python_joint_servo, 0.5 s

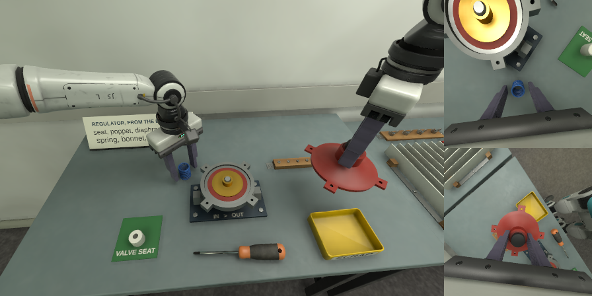R joints 98 56 -79 109 100 -105 5, 421 -264 197, 0 0 -100, -76 65 0, 47. L joints 97 24 -109 85 -83 74 -75, 506 111 31, 1 0 -100, -71 71 0, 57. Torso joints 368. Base. Head 0 46. Camera 151 0 489, 70 0 -72, 0 -100 0
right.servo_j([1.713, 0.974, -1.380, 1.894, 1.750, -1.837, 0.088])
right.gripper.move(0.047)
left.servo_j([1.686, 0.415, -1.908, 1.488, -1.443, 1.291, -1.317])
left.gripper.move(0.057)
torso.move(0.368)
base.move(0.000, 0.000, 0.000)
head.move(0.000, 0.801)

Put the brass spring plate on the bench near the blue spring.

right.servo_j([1.714, 0.974, -1.379, 1.894, 1.751, -1.839, 0.089])
right.gripper.move(0.037)
left.servo_j([1.732, 0.425, -1.880, 1.503, -1.411, 1.340, -1.318])
head.move(-0.003, 0.800)
